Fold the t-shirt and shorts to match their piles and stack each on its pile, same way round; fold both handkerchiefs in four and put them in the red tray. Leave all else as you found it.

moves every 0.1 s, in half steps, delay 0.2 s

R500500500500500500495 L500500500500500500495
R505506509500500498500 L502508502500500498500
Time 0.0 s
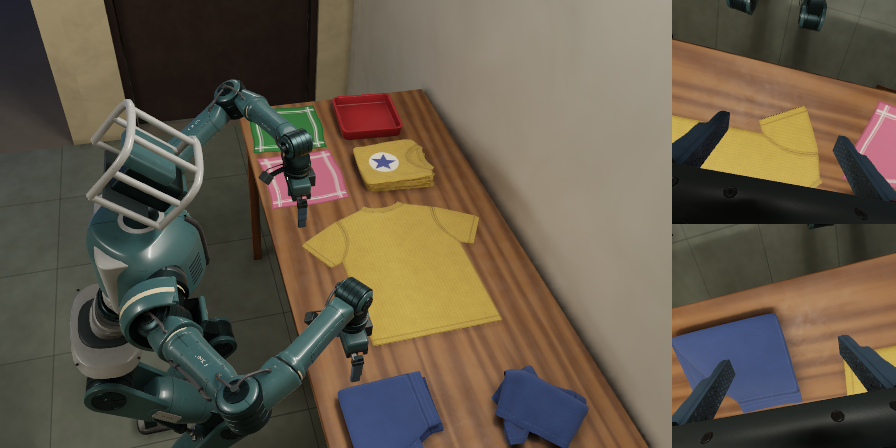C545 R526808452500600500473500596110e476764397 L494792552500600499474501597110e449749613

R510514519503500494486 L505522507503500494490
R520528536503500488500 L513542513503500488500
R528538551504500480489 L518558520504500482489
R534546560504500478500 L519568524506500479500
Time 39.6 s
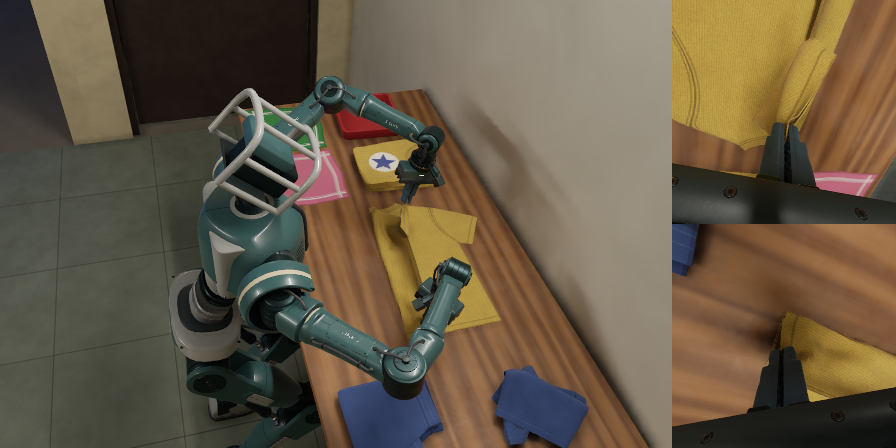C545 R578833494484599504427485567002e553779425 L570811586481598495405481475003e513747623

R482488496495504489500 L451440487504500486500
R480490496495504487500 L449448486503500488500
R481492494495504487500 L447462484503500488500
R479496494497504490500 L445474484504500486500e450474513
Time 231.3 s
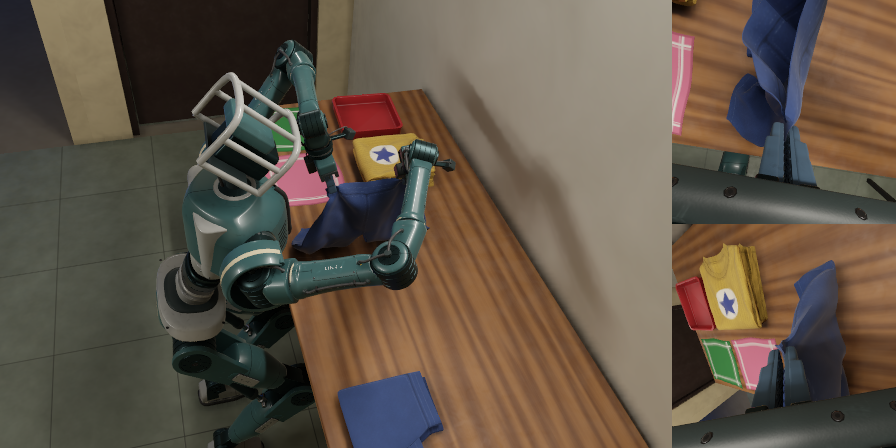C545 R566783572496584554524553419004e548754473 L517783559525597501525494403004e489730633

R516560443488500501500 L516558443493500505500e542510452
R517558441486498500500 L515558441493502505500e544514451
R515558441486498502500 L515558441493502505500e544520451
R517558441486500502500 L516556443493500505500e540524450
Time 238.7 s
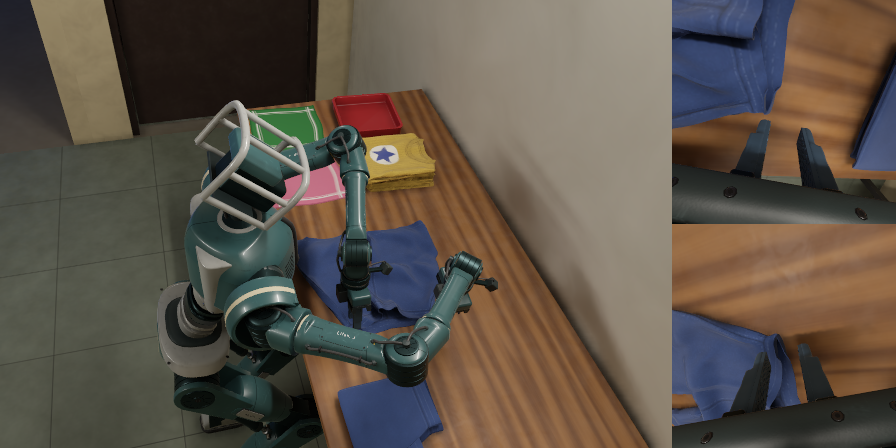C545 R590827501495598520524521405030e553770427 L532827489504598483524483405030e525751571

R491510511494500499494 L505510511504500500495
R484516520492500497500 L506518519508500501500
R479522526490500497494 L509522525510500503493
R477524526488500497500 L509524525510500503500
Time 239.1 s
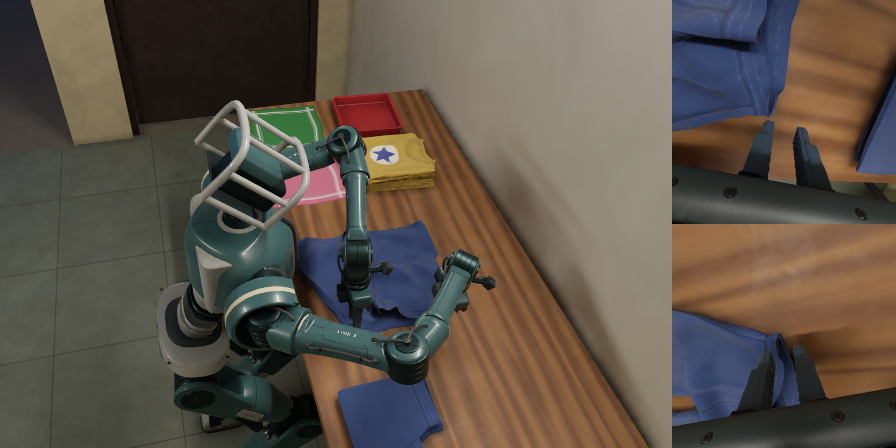C545 R588828503495598518524518405021e554770428 L533829490504599485524485404022e525752571

R479526524486500496494 L509526523510500503495
R481526522486500496500 L506524521510500503500
R484526518488500497491 L504524519512500501491
R489524513488500497500 L504524515512500501500
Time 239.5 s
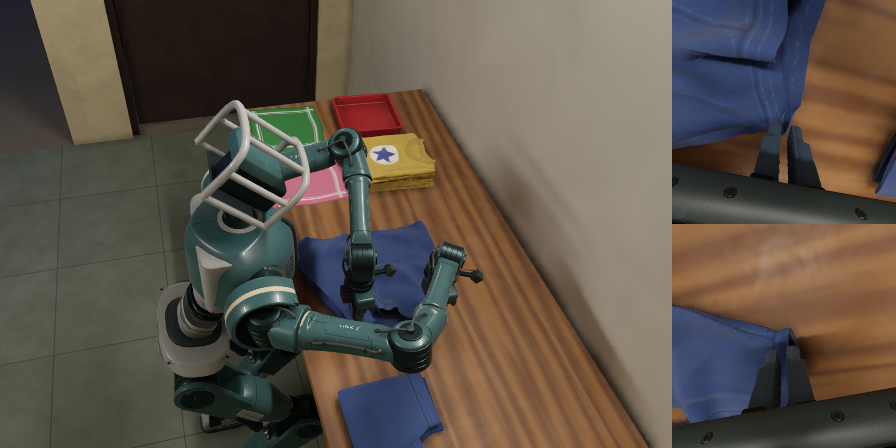C545 R584833508498600509525509404009e556770434 L535834495502600492525492403009e525754571

R493524507488500497500e505494527 L503524508510500503500
R496526504 L501524506
R498524504 L500524502
R498522502 L500520500
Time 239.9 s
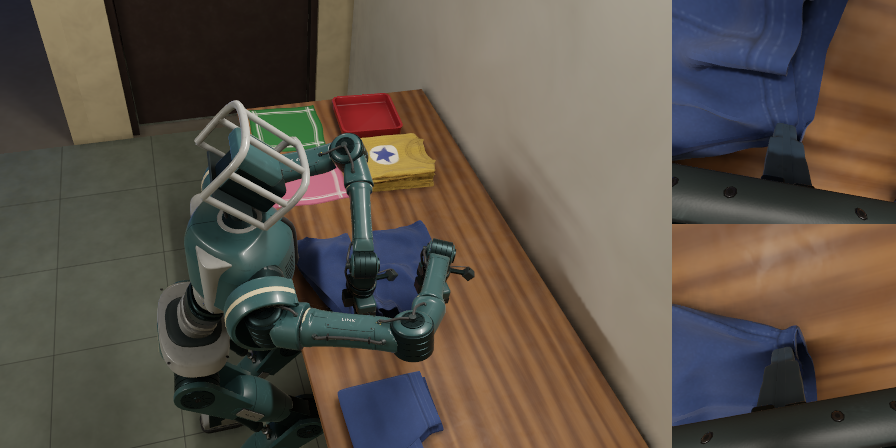C545 R581839511500600501525501403000e557770441 L535839498500600500524500403000e526756569

R500520502500500500500 L500518502
R500516500 L500514502
R500514500 L500512500
R500510500 L500508498
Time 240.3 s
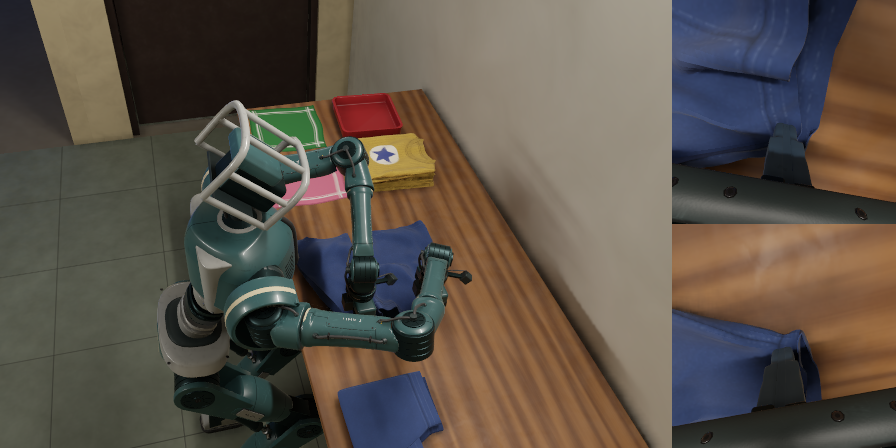C545 R581844511500600500525500403000e558771442 L535843499500600500525500403000e527758568

R500506500 L500506500
hold
hold
R500504500
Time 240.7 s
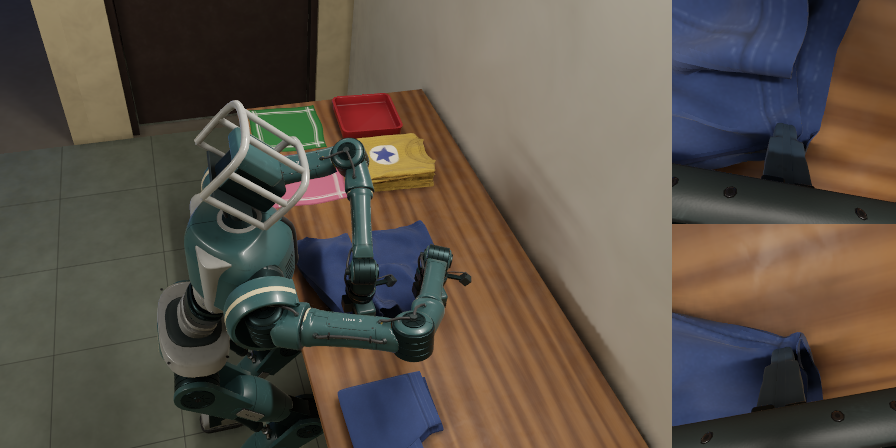C545 R581845511500600500525500403000e558772442 L535844498500600500525500403000e527758568

hold
L498504498
R504504500 L494504497
R506504499 L491504495
R510504499 L487504492
R512504499 L483504490
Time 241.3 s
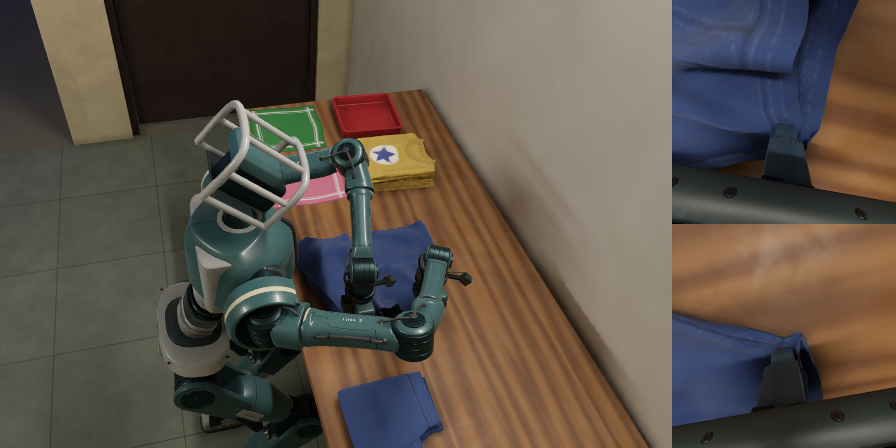C545 R582845511500600500525500403000e558772442 L535844498500600500525500403000e527758567

R512504499 L483504490
R512504499 L483504490
R512504499 L481504490
R512504499 L481504490
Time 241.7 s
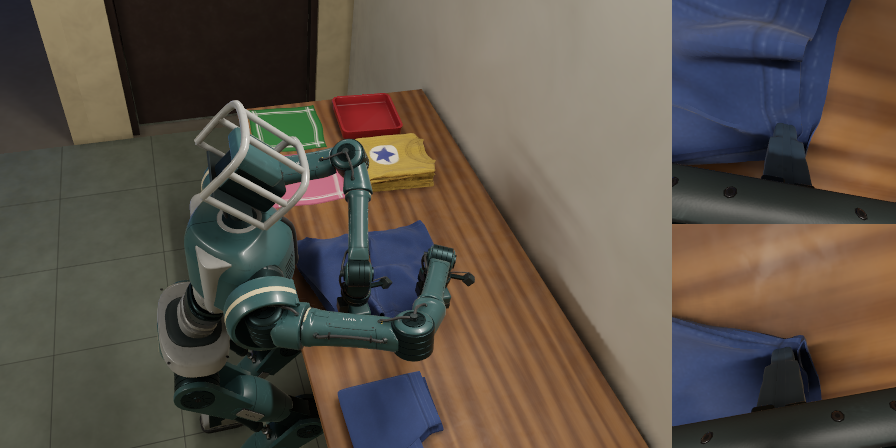C545 R583845511500600500525500403000e558772443 L532844496500600500525500403000e527758566

R512504497 L481504490
R512504497 L483504490
R512504497 L483504492
R510504499 L487504492
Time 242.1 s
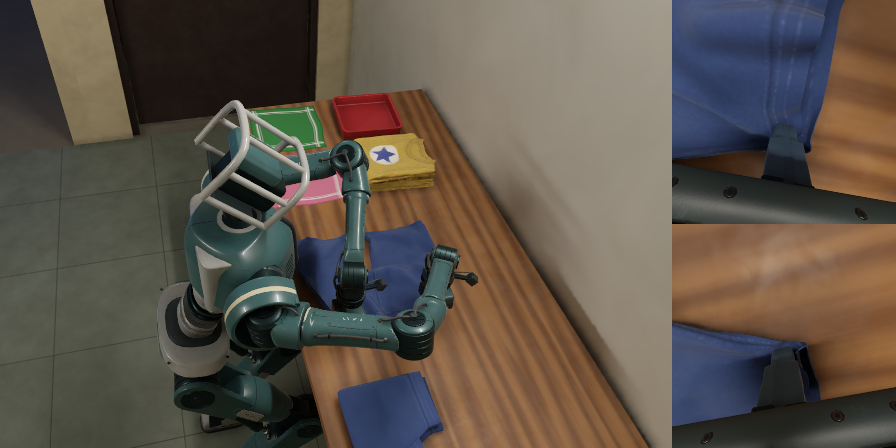C545 R586845511500600500525500403000e558773444 L528844494500600500525500403000e527757563

R508504499 L489504495
hold
L494504497
hold
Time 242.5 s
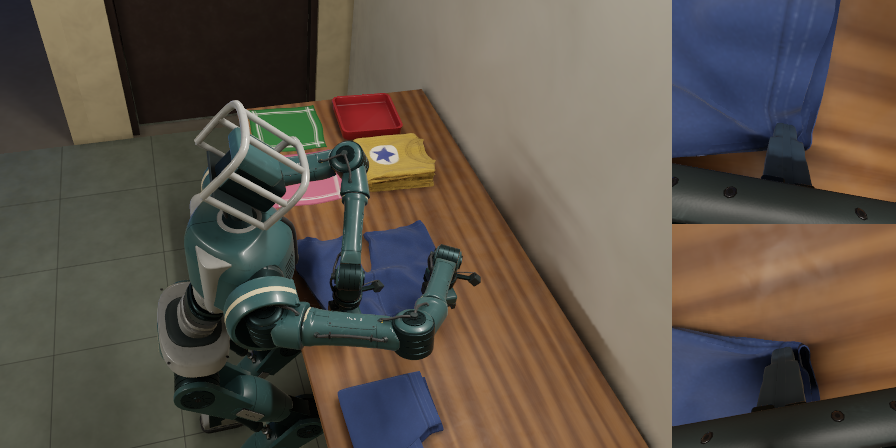C545 R587845511500600500525500403000e558773444 L527844494500600500525500403000e527757563

hold
R504500498 L496502500
R504496498500500500510 L496498500500500500510
R502490498500500500507 L498490500500502500507
R500484498500498500500 L500480500
R500478498500496500500 L500472500500504500500
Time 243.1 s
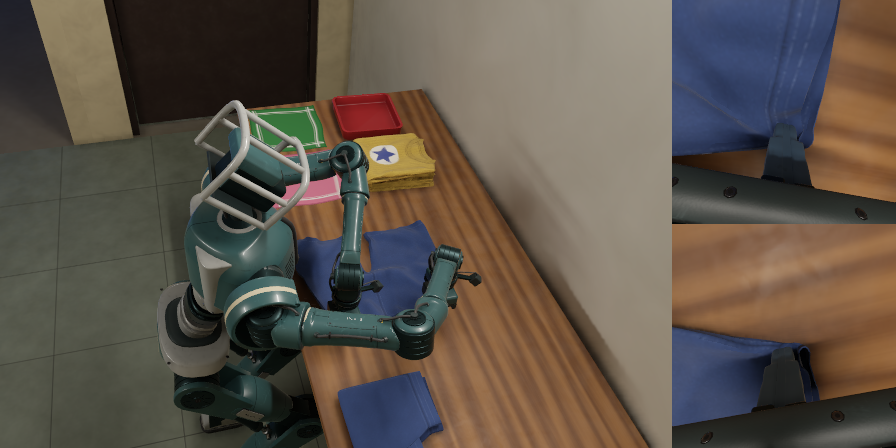C545 R588845511500600500525500403000e558773444 L526844493500600500525500403001e527757562

R500476498500496500505 L500468502500504500505
R500476496500492500500 L502466504500508502500
R502478496500488500506 L503464510500512502505
R504478496500480502500 L510462521500520502500
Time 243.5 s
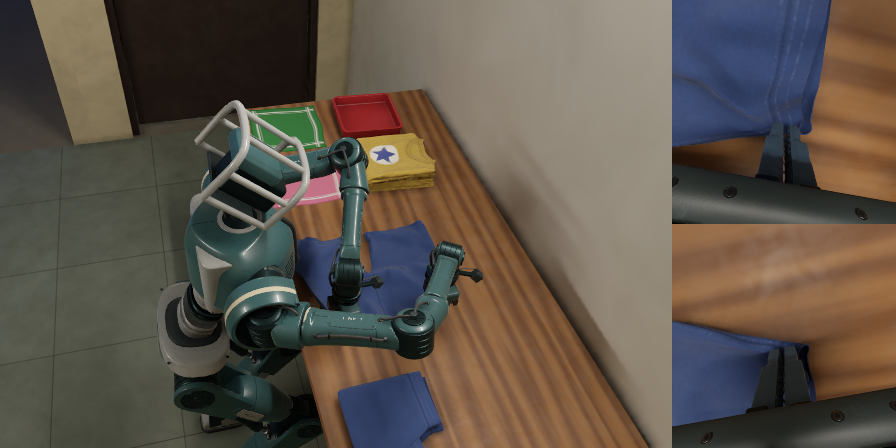C545 R588840510500600500527500404007e558771443 L526839494500600500522500403008e526754564

R508478497500474504505 L516460536500526502505
R510480497500472504500 L522460553500528504500
R513482495500472502505 L527460565500528504505
R515484496502472502500 L534464576500526504500
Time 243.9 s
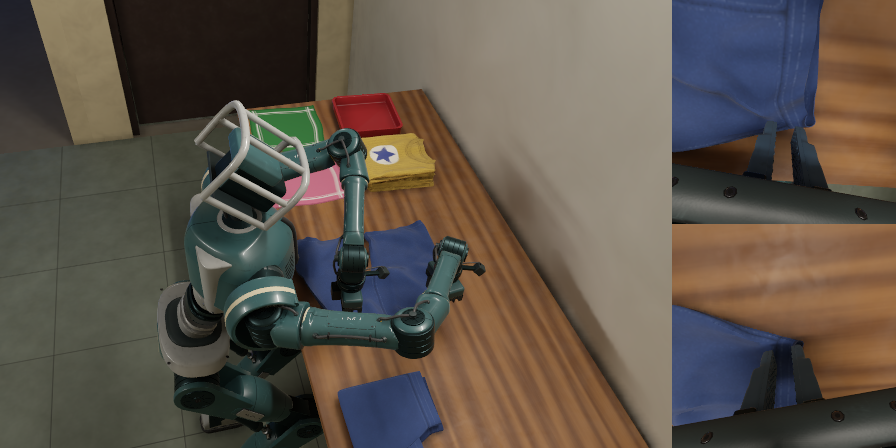C545 R589836510499600500540501408018e558770443 L528830498499600499509499400018e525752571

R514486498502472504505 L537468581500526502505
R512490497500472504500 L539474581500528502500
R508492499500472502500 L539480581500530502500
R504496498500472502500 L541488579498530504500
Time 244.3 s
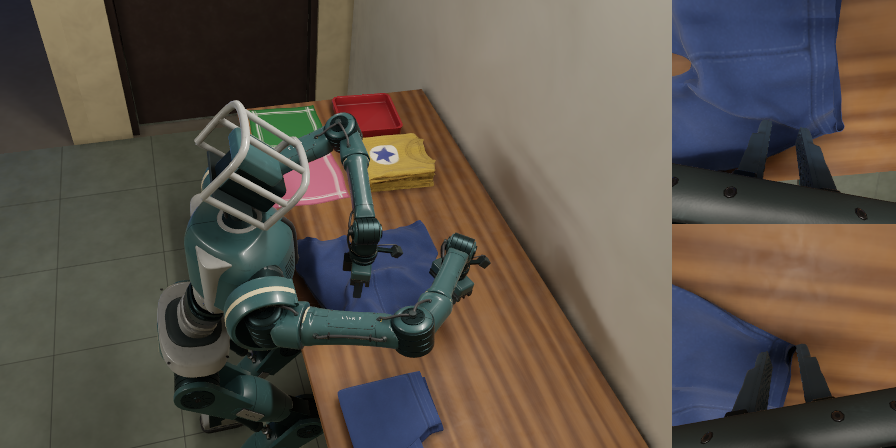C545 R592832509497600500558502419028e558769444 L535823513497600499489499401028e522752587

R502498500502472502500 L542496577498532502503
R500500502502472502500 L545502580500534502500
R498502504502472502503 L551502584500536502500
R497502506502472502500 L555502587498536502500
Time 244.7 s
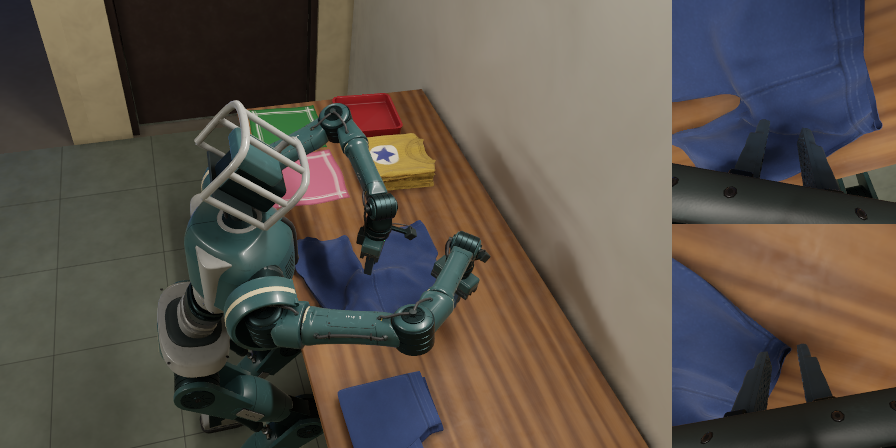C545 R593831508495600500574504432028e558770445 L544820530495600498467496406031e518755601

R497502506502472502500 L558504589498536500500
R497502506502472502500 L558504589498536500500
R497502506502472502500 L559504587498536502503
R497502508502470502500 L559504585498536502500
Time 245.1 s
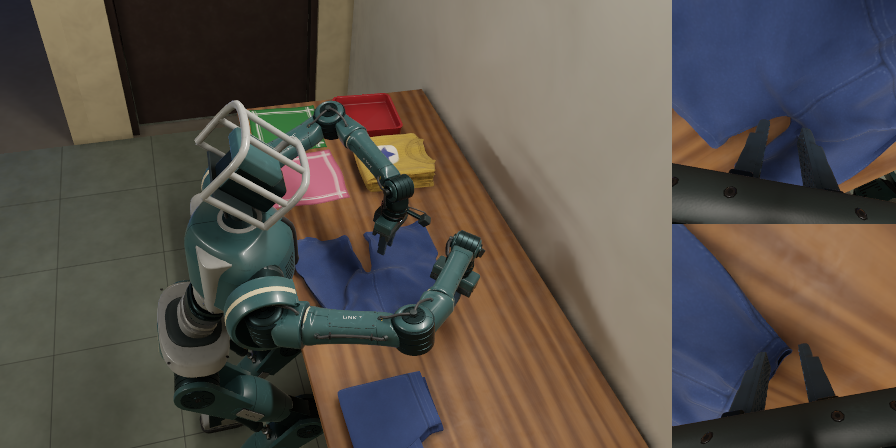C545 R592831509493600500586506449031e558771445 L556820548494600498444495417031e514761610

R497502510502470500500 L557504581498536500500e497510508
R497502510502472500500e501494510 L556506577498536500500
R497504508502472502500e501496510 L553506568498536500500
R497504508502474502500 L546508559498532500500
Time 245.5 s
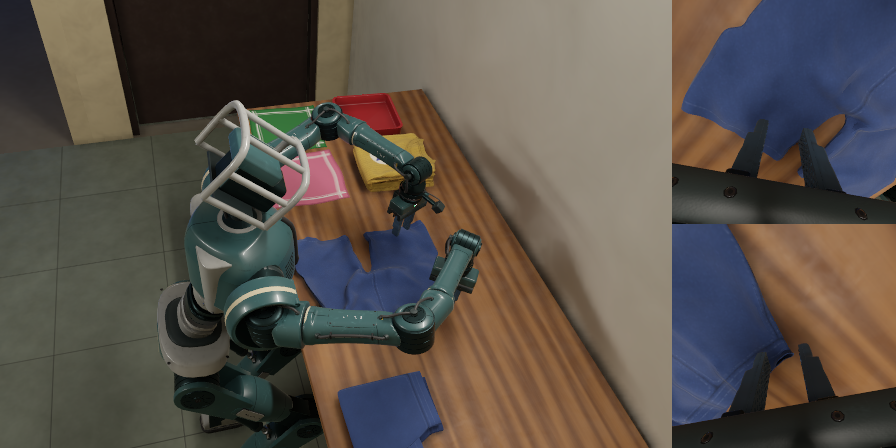C545 R592832511492600500595507469031e559772447 L568821566492600498425492435034e513765614

R495506508502476502500 L541510551498530500500
R495504508502480500500 L536516542498524500500
R495506509502484500500 L532522538500520500500
R493510509500486500500 L528526533500516498500
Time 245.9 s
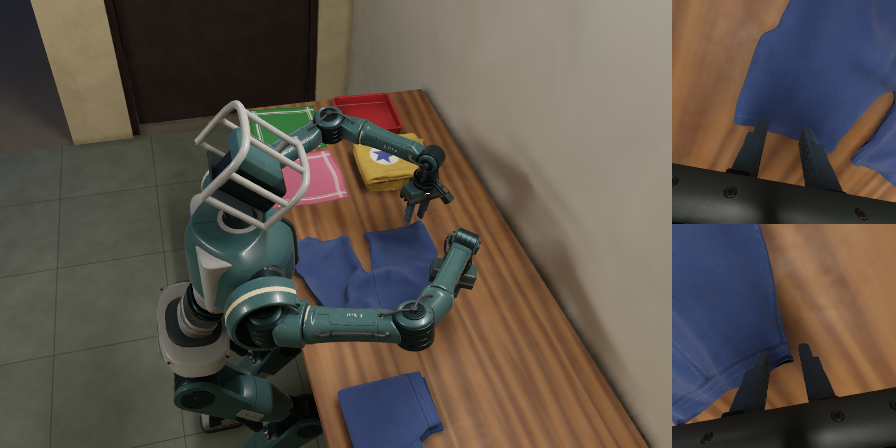C545 R591832513491600499599509490031e559772449 L579823580491600497410491457034e515769612

R493510507500486500500 L523528527498516498500
R493508507502488500500 L520526522498514500500
R493508507502490500500 L518526518500512500500
R495508506500490500500 L515522514500508500500
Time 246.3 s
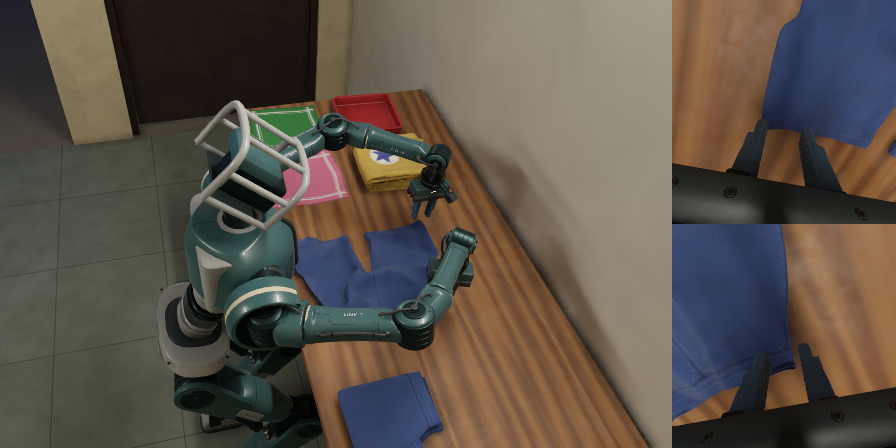C545 R590834515491600499600509499031e559773450 L584828586492600498406491467034e517771611

R496506504500492500500 L511518509500506498500
R496504502 L506512505500506498500
R498502502500498500500 L504506502500504500500
R500502502500498500500 L502502502
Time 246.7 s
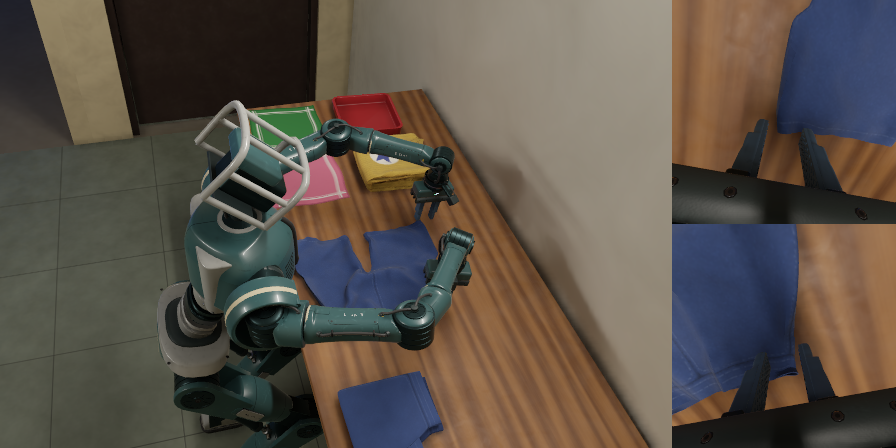C545 R589836516491600499599509506031e559773450 L588833589492600498404491474034e519774609

hold
R500500500
L500500500
L500502500
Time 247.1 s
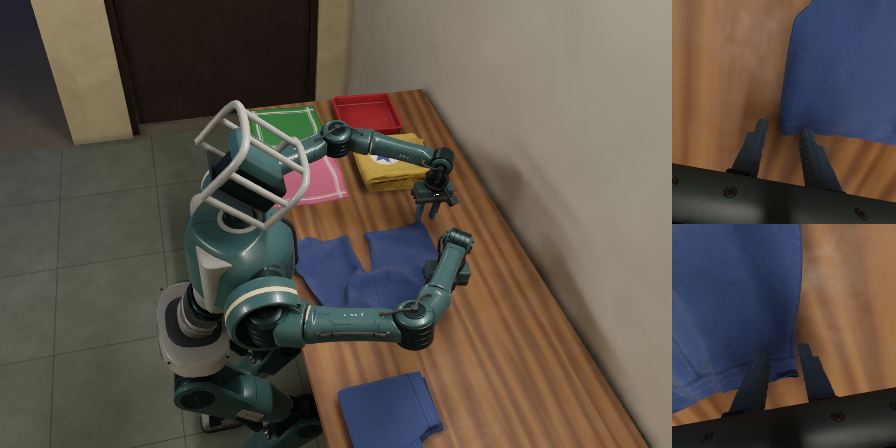C545 R588836516491600499599509508031e559774450 L588833590491600498403491475034e519775608

R500502498500506500500 L496510498500502500500
R502508496500510500500 L491520493500504500500
R502516496500514500500 L489528493500504500500
R502524498500514500500 L491534493500504500500
R500530498500512500500 L494536495
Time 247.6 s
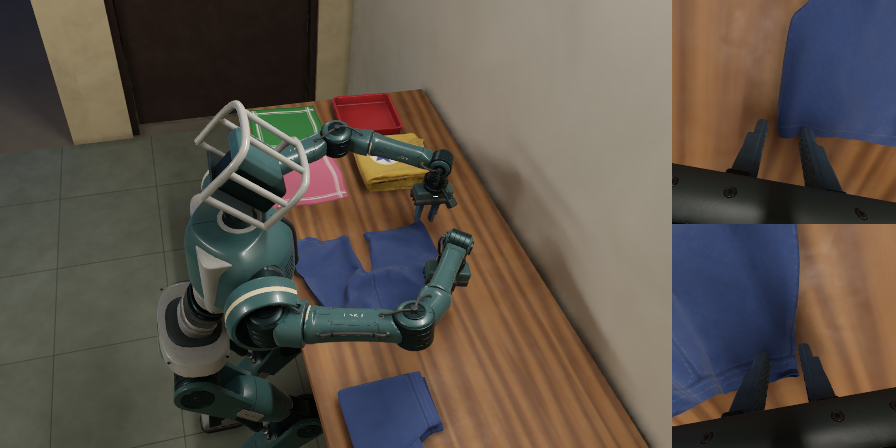C545 R588837516491600499600509504031e559774450 L587835589491600498403491477034e519776609

R500532498 L498534498
R500528500 L498526500
R500522500500502500500 L500516500
R500512500 L500508500
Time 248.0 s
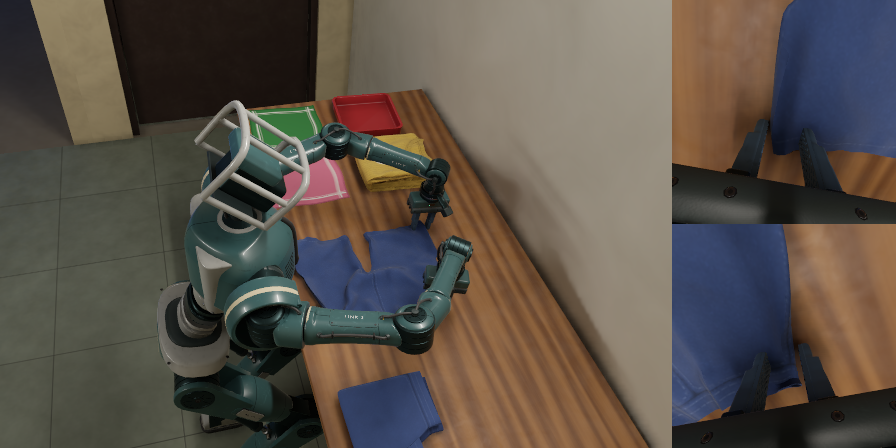C545 R589842515491600500600509496031e560777450 L586843588491600498403491478034e518779610

hold
hold
R498502500500500500496 L498504500500500500495
R496502502500500500491 L496504500500500500490
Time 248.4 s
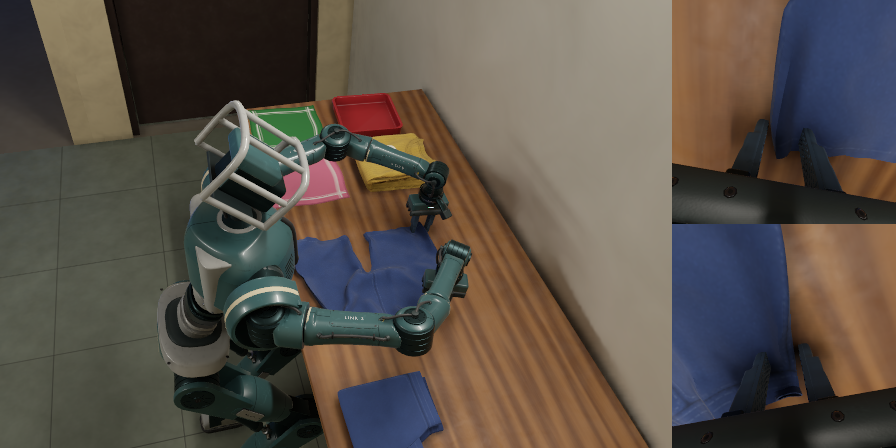C545 R589845515491600500600509495031e560778450 L586844588492600498403492478034e518780610

R494500501 L494504499
R494500499500500500495 L492502499500500502494
R496500500 L492502499
R496502500500498500495 L494502499500500500495
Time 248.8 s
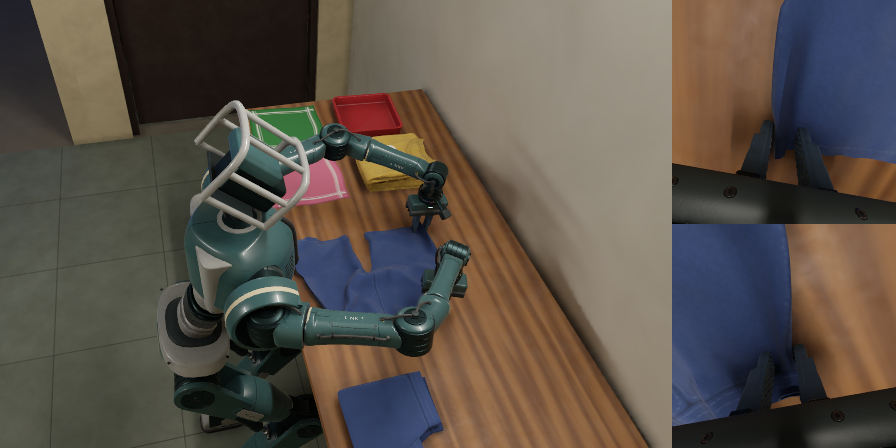C545 R588845515491600500600509495022e560778449 L585844588492600498403492478024e518780611

R494502501 L494502499
R494502499500500500494 L494504499500502500493
R494500499500502500494 L494504499500500500493
R494502499 L492504497
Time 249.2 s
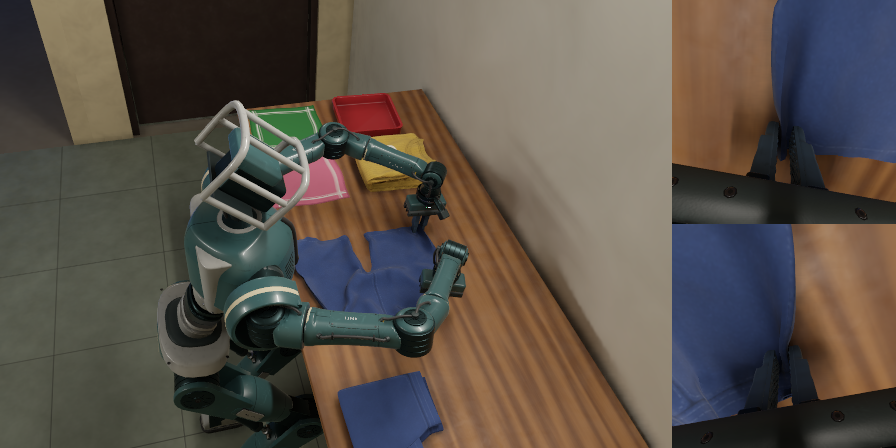C545 R587845515492600500600508496013e560778449 L584844588492600498403492478013e517780612

L494504497500500502500
R498502500500500500495 L496504500
hold
hold
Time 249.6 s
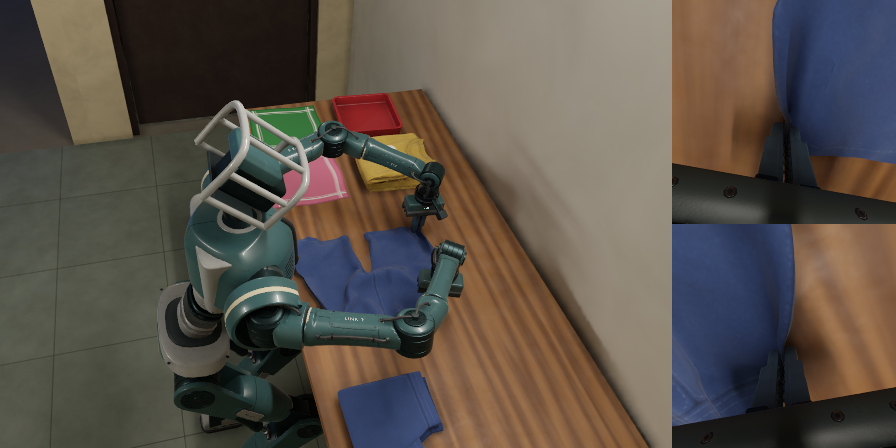C545 R585845515492600501600508495004e559778448 L583844587492600498403492478004e516779613

R500502500
hold
R498500500500498500500 L496500500500500500500
R494496497 L490494497
R486490496500496498500 L480484496500500498500
R480484496500496498500 L473474493500500496495
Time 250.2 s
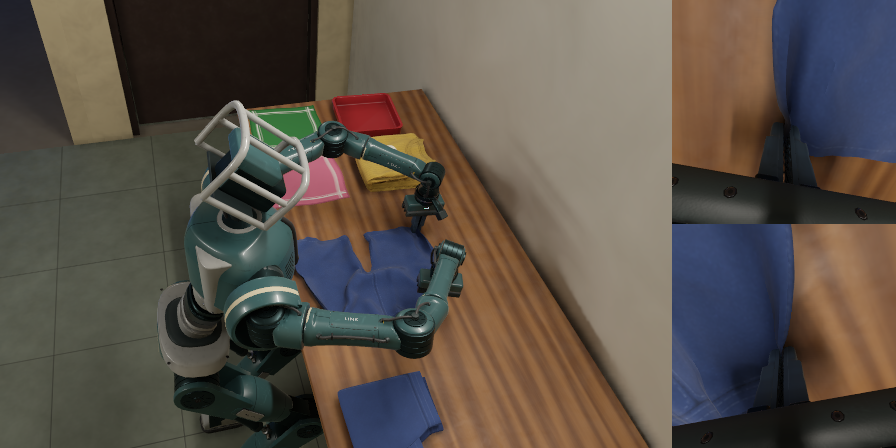C545 R585845515492600501600508496002e559778448 L582844587492600498403491479004e516779613

R476478495500494496500 L465466492500500496500
R475476493500494496500 L461462490500498496500
R473474493498492496500 L457460487502498496500
R473472493498492496500 L457460487502500496500
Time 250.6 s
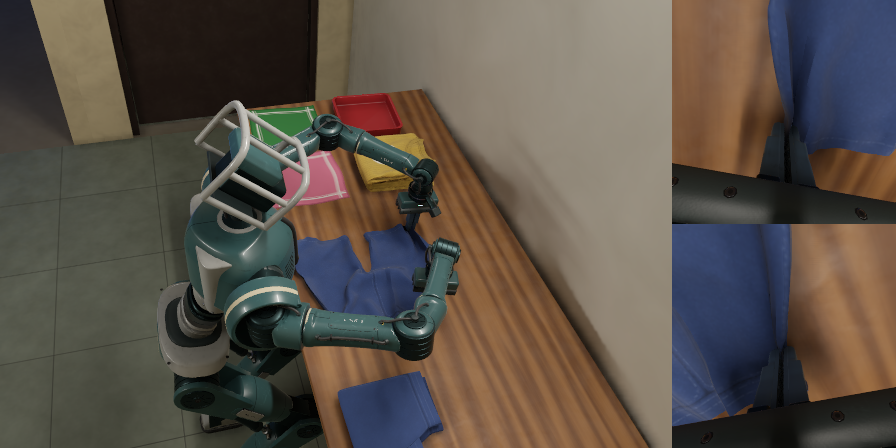C545 R581842515494600501600506499002e559776445 L577839586494600498403494479003e512776618

R471474493500492496500 L457460487500500496500
R471474493500492496500 L457458487e471474521
R471474493500494496500 L457458487500498496500e472472519
R473474493500494496500 L457460489
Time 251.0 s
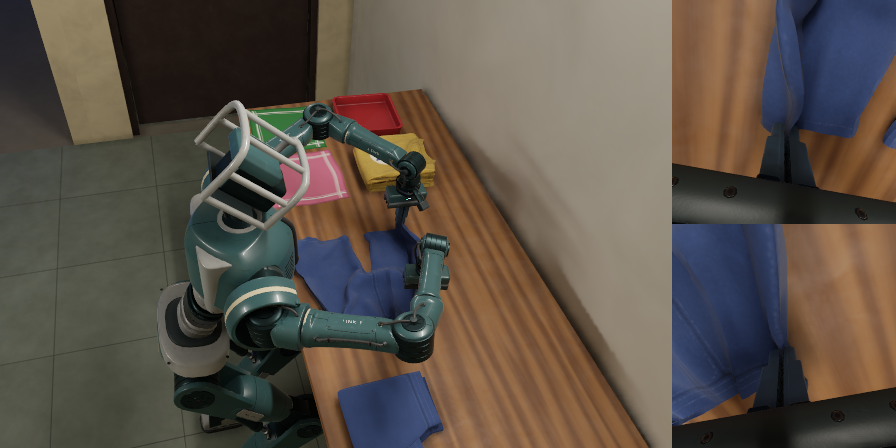C545 R576836513497600501600503504002e558772441 L568831583497600500403497478003e505771624

R473474493500492498500 L457460489500498496500
R471474493500492498500 L457460487500498496500
R471474493500492496500 L457460487500500496500
R471474493500492496500 L459460487502500496500
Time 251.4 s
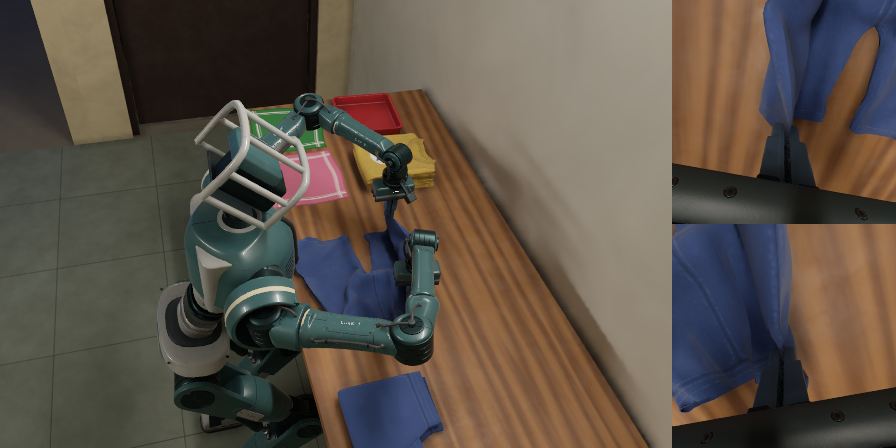C545 R569830511500600501599500510002e556768437 L557821581501600500403501476003e498765629

R473474493498492496500 L459460489
R473472493498494496500 L457460487500498496500
R473474493500494496500 L459462489500498496500
R474476495500492496500 L463464490500500496500
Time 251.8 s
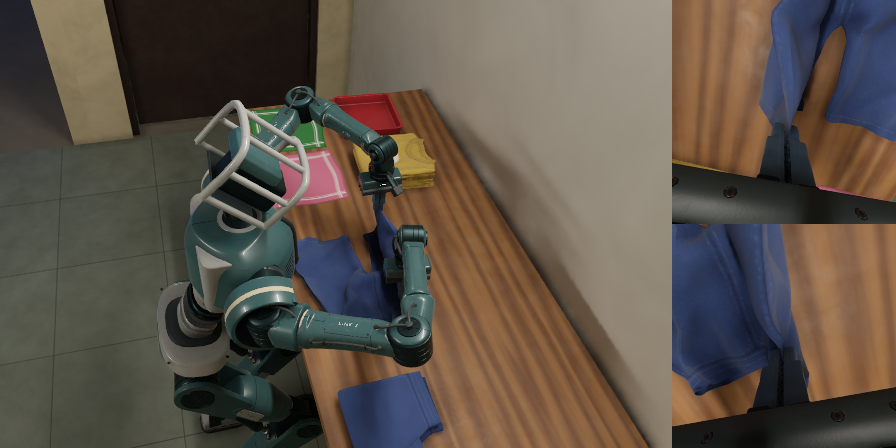C545 R563825510503600501599497515002e555766435 L550814578503600501403503476003e494763631

R478480496500494496500e493482493 L467468490500500498500
R482484496500496498500e492484495 L473474493500500498500e484482502
R486488496500496498500 L481482494
R492492497 L488488497500500498500
